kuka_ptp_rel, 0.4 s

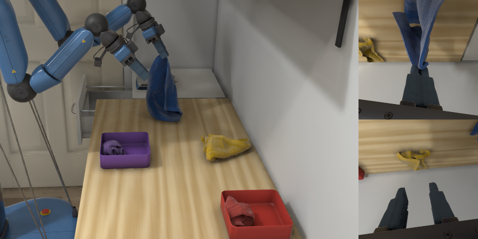R joints -4 2 134 -3 -94 -2, 528 -197 1077, 67 -1 -74, -6 100 -6, 36. L joints -11 22 106 1 -98 -5, 625 102 1051, 49 -12 -86, 27 96 2, 3. Torso joints 736. Base. Camera 453 -1630 1590, 13 89 -43, 99 -12 3

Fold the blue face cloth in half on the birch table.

L: GRIP(0.3)
